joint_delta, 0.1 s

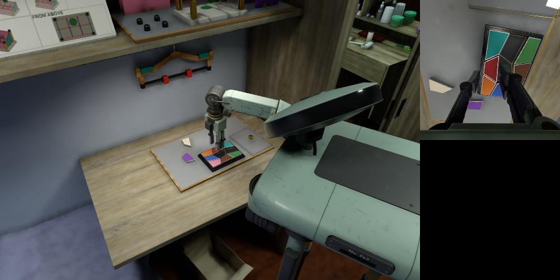R joints 93 107 -79 105 -72 95 121, 600 -284 71, 1 -1 -100, -96 27 -1, 40. Torso joints 590. Base. Camera 41 593 943, 43 -64 -63, -84 -54 -2

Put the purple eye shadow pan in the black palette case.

R494492537535479492377503 T499 B500500500
